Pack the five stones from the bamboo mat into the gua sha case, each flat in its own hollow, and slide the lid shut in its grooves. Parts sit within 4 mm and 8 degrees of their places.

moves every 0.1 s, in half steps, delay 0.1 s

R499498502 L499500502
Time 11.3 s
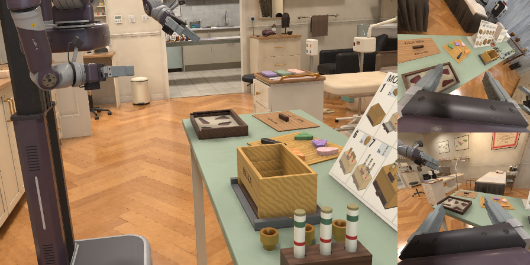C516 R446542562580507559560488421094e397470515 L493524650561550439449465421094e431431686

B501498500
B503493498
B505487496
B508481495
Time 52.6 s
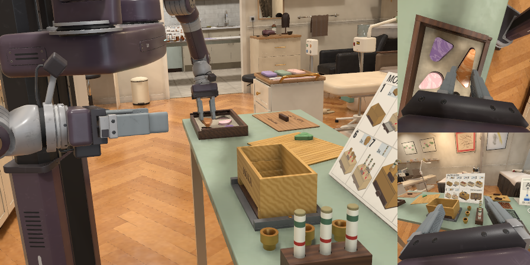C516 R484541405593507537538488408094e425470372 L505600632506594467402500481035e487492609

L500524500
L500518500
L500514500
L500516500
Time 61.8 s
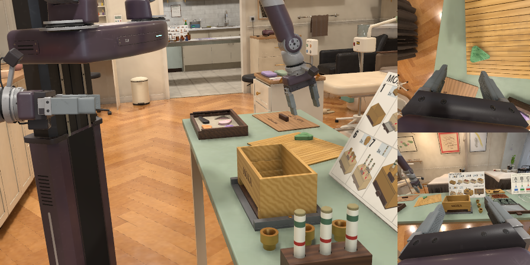C516 R452542444599507513514488402094e387470427 L588588600523597504406523477075e539472593

hold
hold
hold
hold
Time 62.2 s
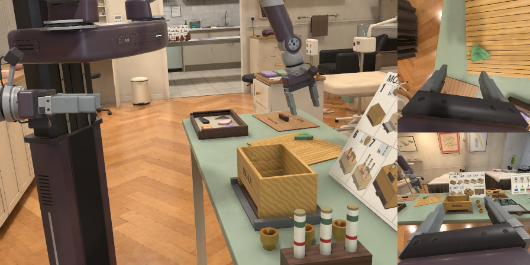C516 R452542445599507513514488402094e387470427 L588588601523597503406523476075e539472593

L495512491495500502500
L491526481488498508500
L485540470478496517500
L480548459471496523500
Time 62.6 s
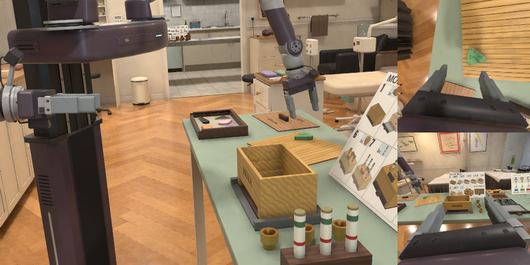C516 R452542445599507513514488402094e387470427 L586592598518598498405517474075e540475593

L484538465474498520500
L489526476484500513500
L494512489491500505500
hold
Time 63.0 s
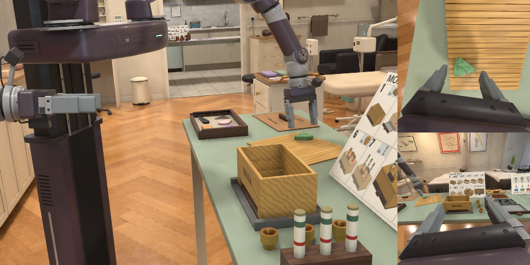C516 R452542445599508513514488402094e387470427 L583600591506598483404500471075e540486594

L497498501
hold
L499500502
L500508500
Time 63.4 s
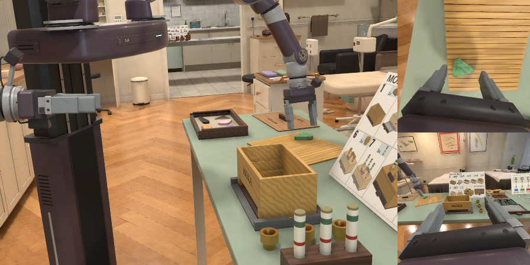C516 R452542445599507513514488402094e387470427 L583600591506598482404500471075e540487594

L500518500499498502500
L497524501
L497524501
L500520500
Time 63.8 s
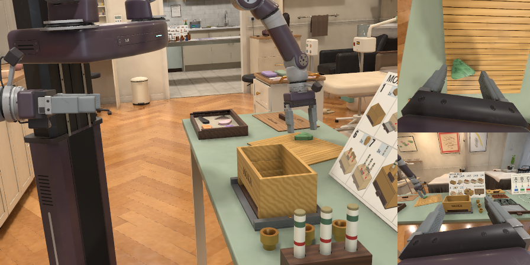C516 R452542445599507513514488402094e387470427 L583604591505598481405499470075e540491594

L500516500
L499510502
L499504502
hold
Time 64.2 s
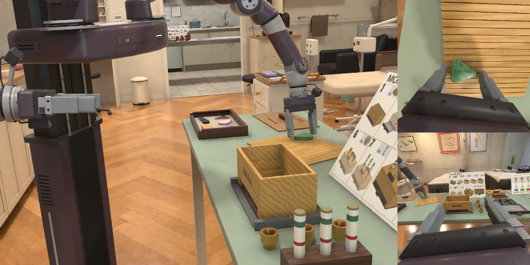C516 R452542445599507513514488402094e387470427 L583608591505598481405499470075e539495594

hold
L497498501500500500460
L499500502500500500460
L500500500500500500460
